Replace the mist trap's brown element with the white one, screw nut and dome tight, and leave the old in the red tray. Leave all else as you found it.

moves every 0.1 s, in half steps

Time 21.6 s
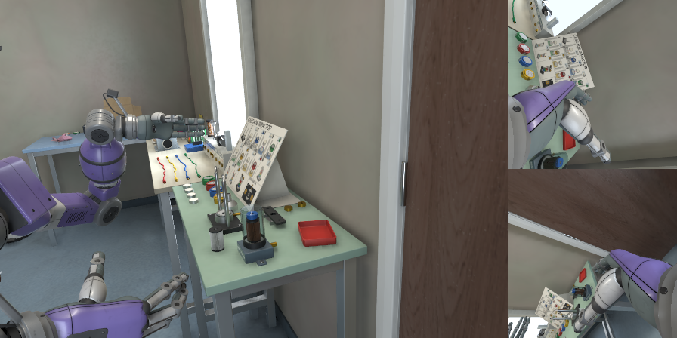C516 R448562355505499600592538496096t515488623i521606624m504606625r487607622e392620290 L451528477595497469469472409096t515512623i521394624m504394625r487393622e372589494

hold
R500496500e497494493 L500496500
R500486500e494478482 L498486500e509492496
R498472500e489462475 L498470500e514482491
R498460500e489448477 L498460500e514470491
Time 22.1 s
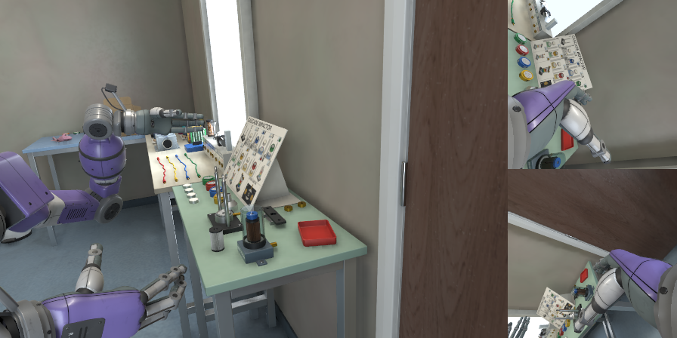C516 R448557355505499600592538496096t515488623i521606624m504606625r487607622e391616287 L450524477595497469469472409096t515512623i521394624m504394625r487393622e374587493

R500450500e493440476 L498450500e512460492
R500444500e499436477 L500442500500500498500e513452495
R500446500500500498500e498440483 L500448500e512456494
R500456500e494450488 L500458500e510462492
R500460500e494454490 L500460500e510466492
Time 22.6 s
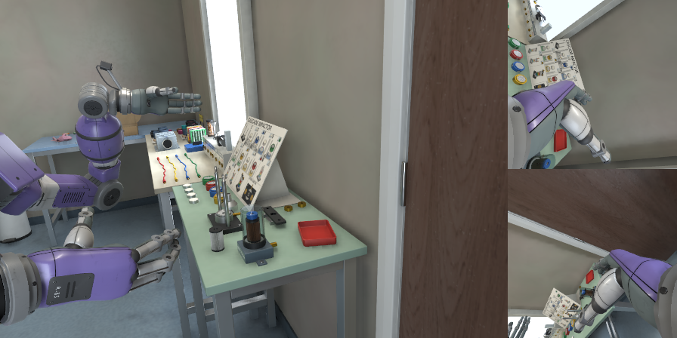C516 R448544356505499600593537496096t515488623i521606624m504606625r487607622e390600282 L450510477595496469469473409096t515512623i521394624m504394625r487393622e377575492

R500458500e496452491 L500456500e510462492
R500460500e494454490 L500460500e508464492
R500460500e494454490 L500460500e508466492
R500458500e496450491 L500458500e510462490
R500458500e494452490 L500460500e512464490
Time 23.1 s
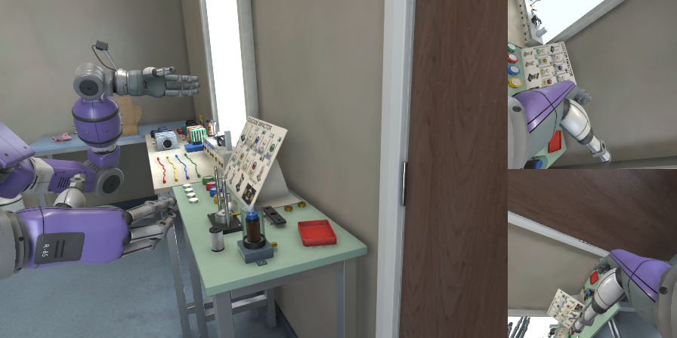C516 R448532356505499600593537496096t515488623i521606624m504606625r487607622e389587280 L450499477595496469469473409096t515512623i521394624m504394625r487393622e380565490

R500460498e492452492 L500460500e511466488
R500462498e490450492 L502460500e514466485
R500466500e486452491 L502466500e515472481
R502478500e481460492 L502478500500500502500e512484476
R502490500500500502500e485474493 L502492500e513496478
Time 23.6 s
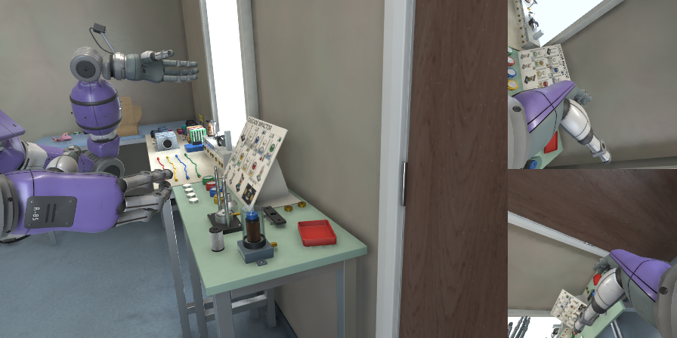C516 R448524355505499600593537496096t515488623i521606624m504606625r487607622e386574277 L450490477595497469469472409096t515512623i521394624m504394625r487393622e383558485

R502500500e493490494 L502500498e511502486
R500502500
hold
hold
hold
B501502500
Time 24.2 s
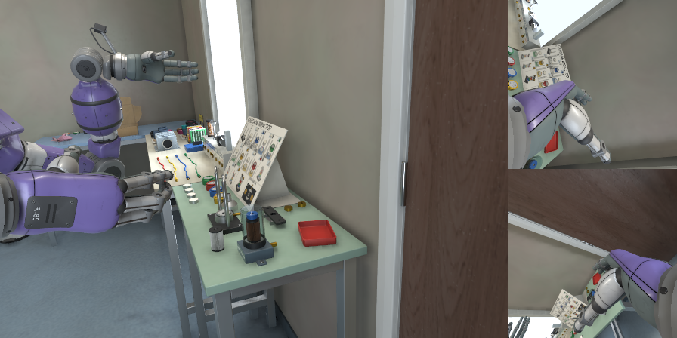C516 R448524355505499600592538496096t515488623i521606624m504606625r487607622e385573277 L451491477595497469469472409096t515512623i521394624m504394625r487393622e385558483

B504505500
B508510500
B512515500
B515520500
B518525500
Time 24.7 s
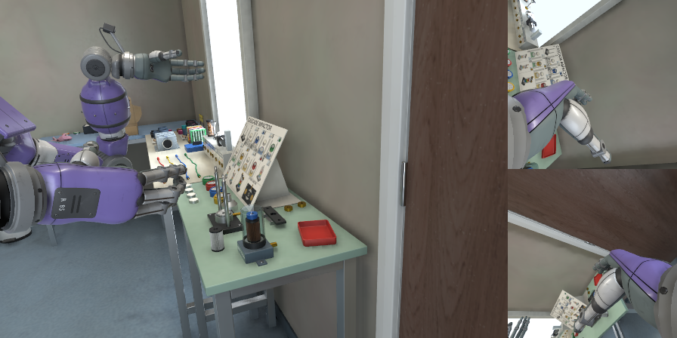C516 R453524361505499600592538496096t515488623i521606624m504606625r487607622e389573283 L455491483595497469469472409096t515512623i521394624m504394625r487393622e389558490

B520528500
B523531500
B525533501
B526535501
B527536500
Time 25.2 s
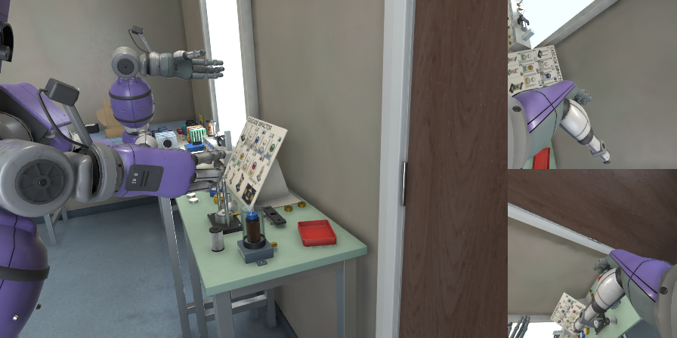C516 R464524377505499600592538496096t515488623i521606624m504606625r487607622e402573300 L466491499595497469470472409096t515512623i521394624m504394625r487393622e401558507

B528537500
B528537500
B528538500
B526536500
B525534500
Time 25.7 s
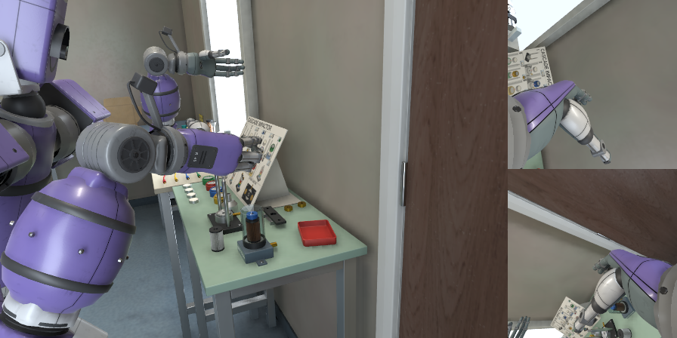C516 R478524397505499600592538496096t515488623i521606624m504606625r487607622e416573320 L481491519595497469469472409096t515512623i521394624m504394625r487393622e416558527

B523531500
B521528500
B519524501
B516521501
B512516500
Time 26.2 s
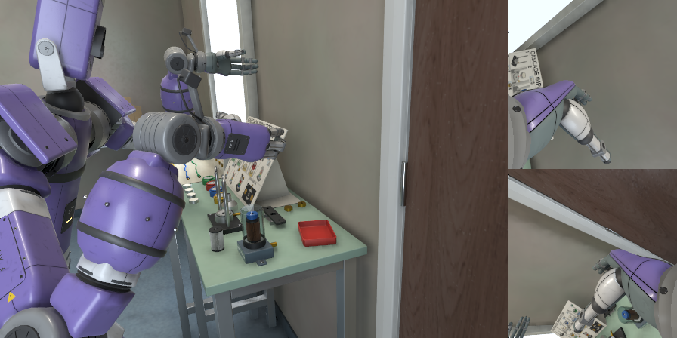C516 R490524415505499600592538496096t515488623i521606624m504606625r487607622e427573335 L493491536595497469470472409096t515512623i521394624m504394625r487393622e426558542

B508511500
B505506500
hold
hold
hold
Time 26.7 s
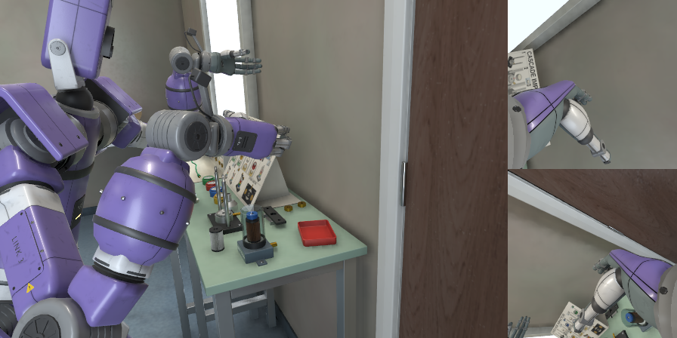C516 R493524417505499600592538496096t515488623i521606624m504606625r487607622e429573338 L495491539595497469470472409096t515512623i521394624m504394625r487393622e429558545

hold
hold
hold
L500500500
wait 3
Ri501500500r500495501
Rm501500500r500472499
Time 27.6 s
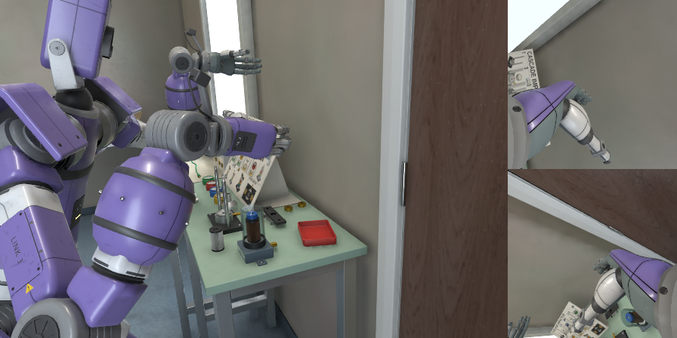C516 R493524417505499600592538496096t515488623i521606624m504606625r487606622e429573338 L495491539595497469470472409096t515512623i521394624m504394625r487393622e429558545

Ri502500500m502500500r501440477
Rr502442452
Rr505469452
Rr502493469
Rr500500489
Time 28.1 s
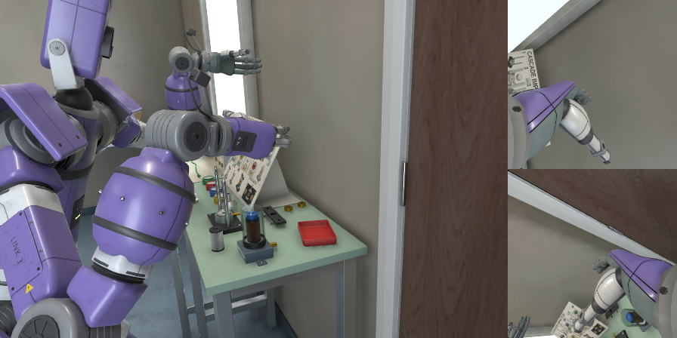C516 R492524417505499600592538496096t515488623i523606624m506606625r490540571e429573338 L495491539595497469470472409096t515512623i521394624m504394625r487393622e429558545

Rr500500495
R499506504495496497500t500504501i500493501m500496500
R496518509478486489500t500510501i500487501m500490500
R492534519458476478500t500511501i501487501m500488500
R488548528442466468500t500506500i501496500m500489500
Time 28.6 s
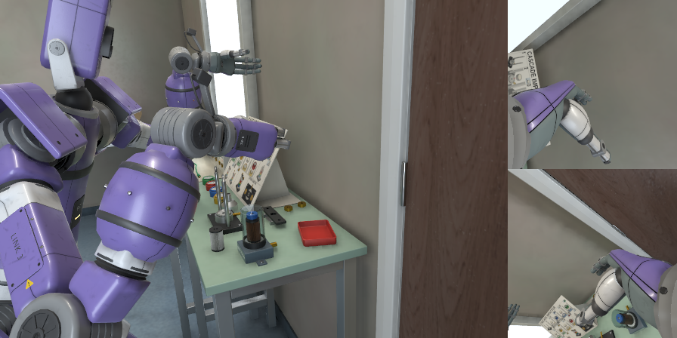C516 R491529420496515599596529500083t515497624i523593626m506597625r490540566e431570337 L495491539595497469470472409096t515512623i521394624m504394625r487393622e429558545

R484556533432458464500t500505500i500498500m500495500
R483562539425454461500m500499500
R483562539427456461500t500514501i499493500m500495500r500500498
R481560539430458464500t500503500i500499500m500499500r500500499
R480552534438462467500t500499500
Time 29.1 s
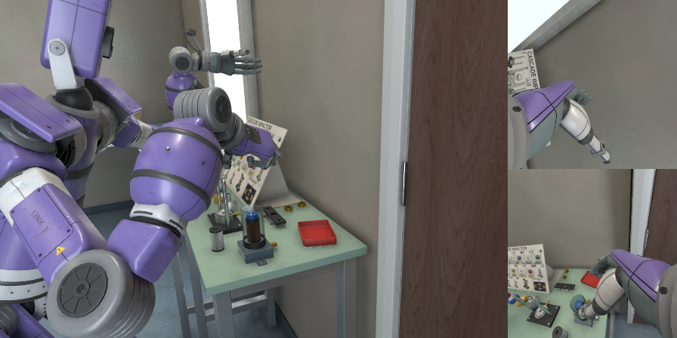C516 R486547428478576562596504529066t515508625i523588626m506589625r490541565e445559340 L495491539595497469470472409096t515512623i521394624m504394625r487393622e429558545

R484538527454472475500r500500501
R490526518469482483500
R496512507485492493500
hold
R500500500
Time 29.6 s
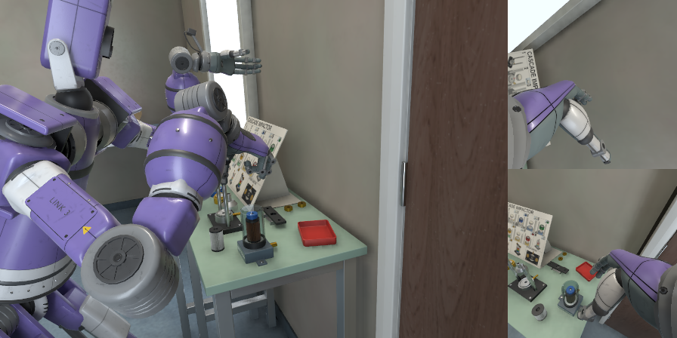C516 R484554431482591538591500543072t515503625i524590626m506591625r490541566e451555344 L495491539595497469470472409096t515512623i521394624m504394625r487393622e429558545

hold
hold
R501514521488518499500
R504528546476538499500
R506540573464556498500e578462608
R506550583456566496500e587426634
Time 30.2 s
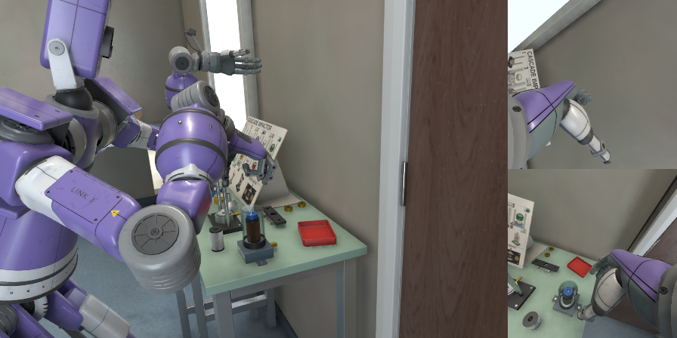C516 R484560439490596527598505519072t515503625i524590626m506591625r490541566e460552357 L495491539595497469470472409096t515512623i521394624m504394625r487393622e429558545

R506564581454572496500e575412648
R507578569460570495500e551414645
R505586540476556497500e525440600
R503586515490542498500e508468557
R500570500498528500500e502488527
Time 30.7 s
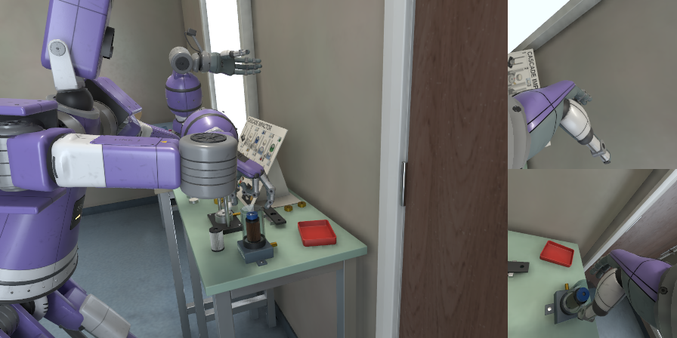C516 R486580453500600500593500463072t515503625i524590626m506591625r490541566e472534387 L495491539595497469470472409096t515512623i521394624m504394625r487393622e429558545

R500552498500518500500e500494516
R500528500500508500500e500498508
Re500498502
hold
hold
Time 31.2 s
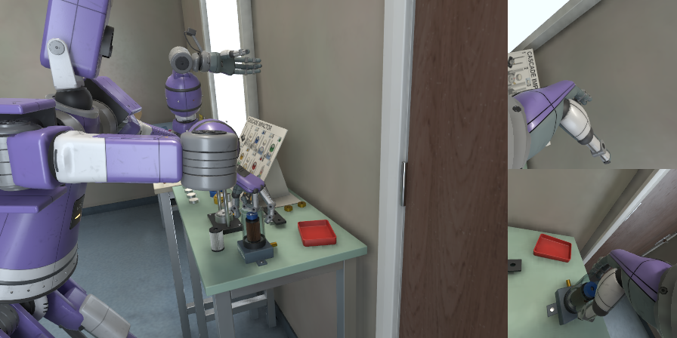C516 R486587453501600500590499455072t515503625i524590626m506591625r490541566e472533390 L495491539595497469470472409096t515512623i521394624m504394625r487393622e428558545

hold
R498498502t500505500i500495500m501494500e502492500
R498496502t500510500i500490500m501489500e502486500
Rt500511500i500489500m500488500e502488500
Rt500510500i500489500m500488500
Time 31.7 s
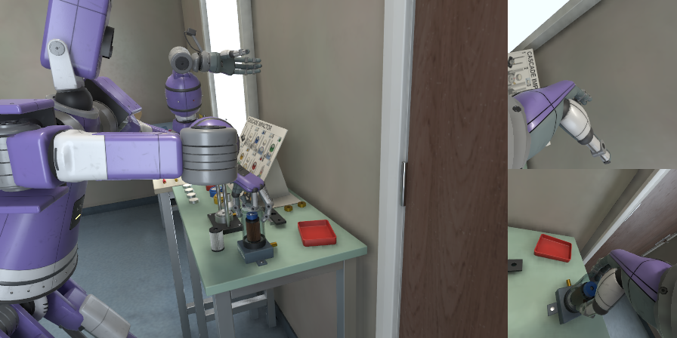C516 R486587453501600500590499456054t515511625i524581626m506580625r490541566e472531390 L495491539595497469470472409096t515512623i521394624m504394625r487393622e429558545

R500500500500498500500t500498500i500495500m500498500
R500500500500496500500t501512498i499495499m500495498r500500499
R498500502500486500500t502528495i499488498m499488496r500500497
R498500502500468500500t503539490i498482497m499482495
R500500500502438500500i499481497r500500497
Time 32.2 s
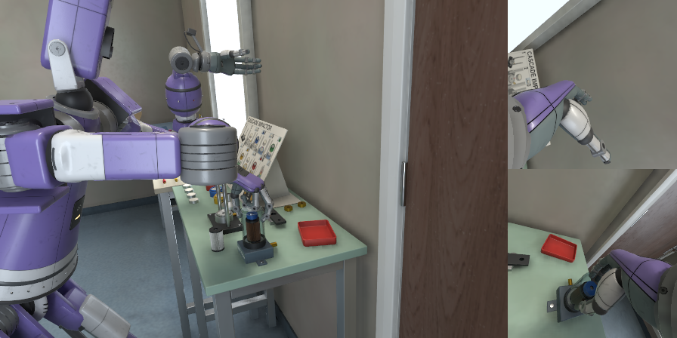C516 R486587453500600500596499472050t519514624i522580625m505578625r490541563e472530387 L495491539595497469469472409096t515512623i521394624m504394625r487393622e429558545

R502500502502410502500t499538489i499477495m501480494r500500497e493474421
R502500502500396500500t497538489
R500500502500394500500t496538489r500500497e480480405
R498500502500392500500
R498500500500396502500t502539489i498479496r500501497e478478434
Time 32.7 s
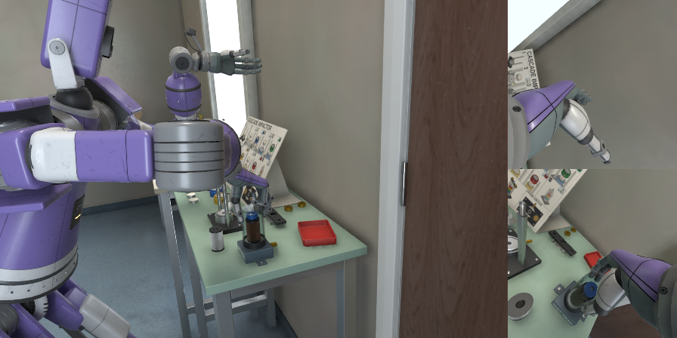C516 R486587453500600499584500554050t513513624i524579625m507579625r490541559e469525365 L495491539595497469469472409096t515512623i521394624m504394625r487393622e428558545

R498500498502406502500
R498500498502416502500
R498500498500424500500t505539489r500501498
R500500498500428500500
R500500498500430502500
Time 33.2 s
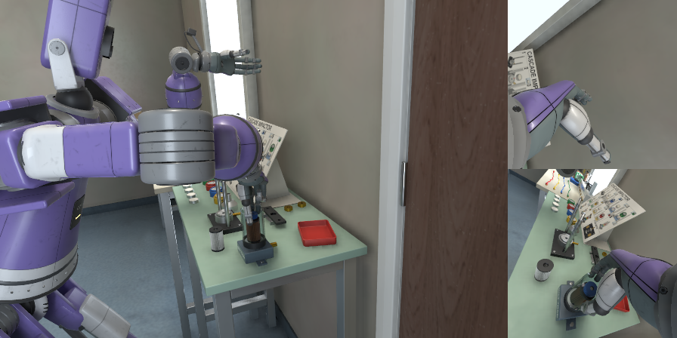C516 R486587453501600500516500599050t514514624i524579625m507579625r490542556e466520359 L495491539595497469470472409096t515512623i521394624m504394625r487393622e428558545

R500500500500428502500e506554512
R500500500500416502500
R498500498500406502500
R498500498500400500500
R498500498500396500500
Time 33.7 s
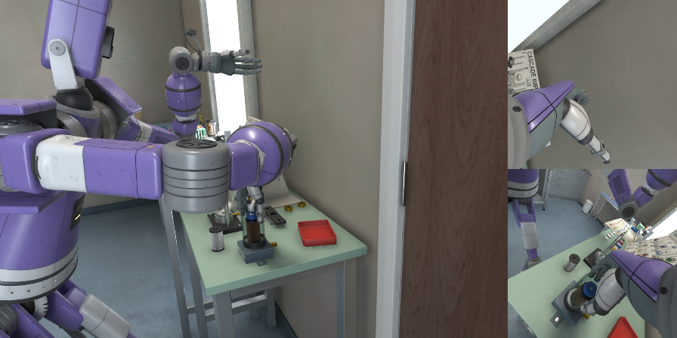C516 R486587453500600500438500579050t514514624i524579625m507579625r490542556e469533369 L495491539595497469470472409096t515512623i521394624m504394625r487393622e429558545

R500500500500396500500
R500500500500392500500e513490607
R500500498498394500500
R500500498498396500500e498480602
R500500498498396498500
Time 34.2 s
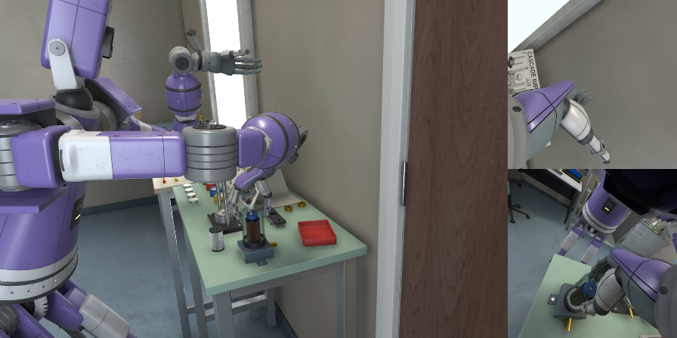C516 R486587453500600500400500492050t514514624i524579625m507579625r490542556e471532397 L495491539595497469470472409096t515512623i521394624m504394625r487393622e429558545

R500500498500396498500
R500500500500396500500e488482561
R500500500498406500500t505539489r500501500
R500500500498444500500
R500500500500480500500e499490506
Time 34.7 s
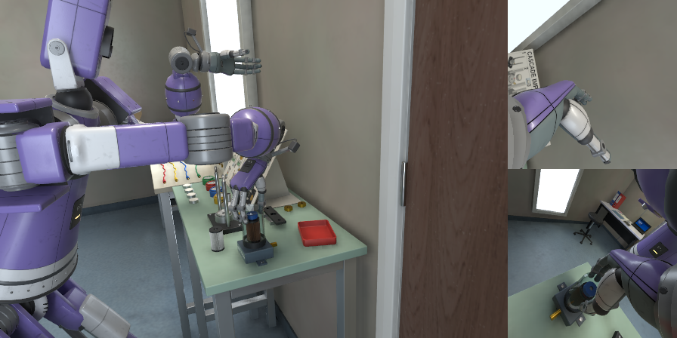C516 R486587453500600500431500427050t515513625i524579625m507579625r490543556e469528411 L495491539595497469470472409096t515512623i521394624m504394625r487393622e429558545

hold
hold
Rt502528494i498485498m499486497
R500500498500502500500t501508499i500496499m500496499
Rt500499500i500501500m500501500
R500500500500504500500t500499500i500501500
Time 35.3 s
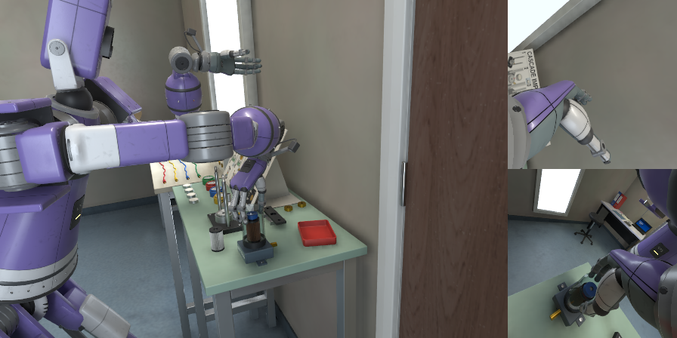C516 R486587453500600500431500428053t515511624i524580625m506579625r490543556e469527410 L495491539595497469470472409096t515512623i521394624m504394625r487393622e429558545

R502500500500512500500t501499500i500502500m500502500
R502502500500528500500t501499500i500502500m500502500
R500502500500560500500t501494500i500506500m500506500r500499502
R500502500500588500500t500496500i500505500m500506500r500499505e509512459
R500500500500602500500t499499500i500502500m500503500r500499505
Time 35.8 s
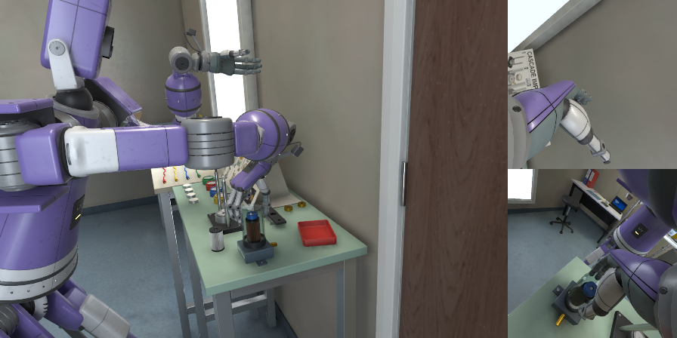C516 R486587453500600500407500462064t516507624i524586625m506586625r490542558e470529406 L495491539595497469470472409096t515512623i521394624m504394625r487393622e429558545

R500500500502604500500i500499500m500499500r500499505
R500500498502606500500t500502500r500499505e508508401
R500498498502604500500r500499504
R498498500502604500500t500501500r500499503e494500392
R498500500502604500500t500501500
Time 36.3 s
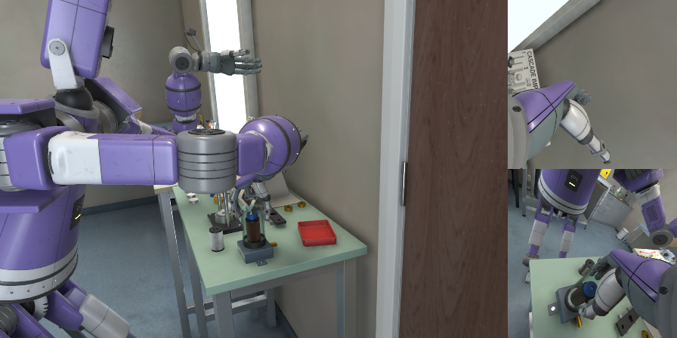C516 R486587453500600500412501548062t515508624i524585625m506585625r490541565e471531381 L495491539595497469469472409096t515512623i521394624m504394625r487393622e428558545

R500500500502604500500e483486404
R498500500502604500500
R498498500502596500500
R498500502502582498500e486440460
R500500502500574500500
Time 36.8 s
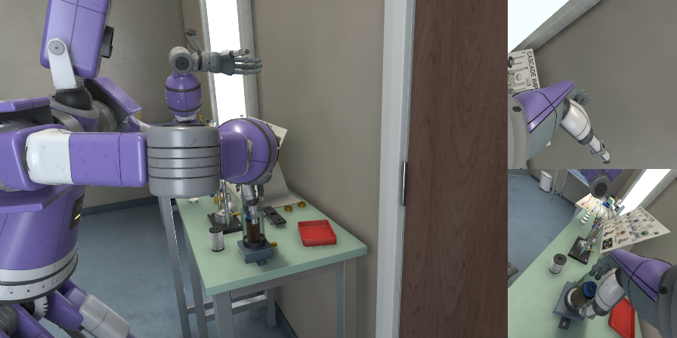C516 R486587453500600499492501600061t515509624i524585625m506585625r490540566e467523361 L495491539595497469469472409096t515512623i521394624m504394625r487393622e428558545

R500498500500570500500e492422498
R498500500502564500500
R496500499502562500500e498466510
R496502499500570502500
R502500500500580500500
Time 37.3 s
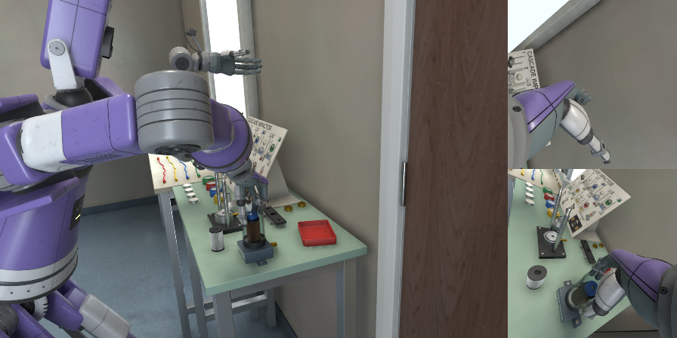C516 R486587453500600499551501586061t515509624i524585625m506585625r490540566e466511362 L495491539595497469470472409096t515512623i521394624m504394625r487393622e429558545

R503498503500590498500
R502498502500598498500e520522556
R502498502500604500500
R502500502500608500500e521516591
R500502500500608500500
